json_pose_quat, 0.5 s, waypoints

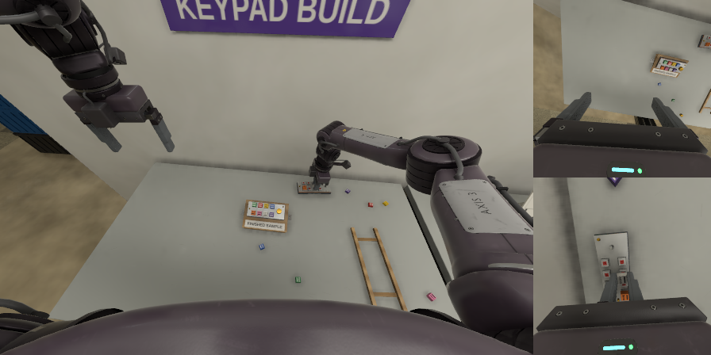R 600 -219 50, 0 0 -100, -100 0 0, 17. L 431 275 432, 0 0 -100, 0 -100 0, 110. Base. Head 0 51. Camera 132 1 694, 62 0 -78, 0 -100 0
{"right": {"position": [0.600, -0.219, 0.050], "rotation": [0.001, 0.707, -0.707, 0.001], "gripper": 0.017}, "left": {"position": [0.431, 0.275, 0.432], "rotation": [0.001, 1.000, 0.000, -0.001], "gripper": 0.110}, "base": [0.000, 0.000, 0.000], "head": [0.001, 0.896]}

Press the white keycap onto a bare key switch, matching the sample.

{"right": {"position": [0.598, -0.221, 0.046], "rotation": [0.001, 0.704, -0.710, 0.000], "gripper": 0.000}, "left": {"position": [0.432, 0.276, 0.431]}}
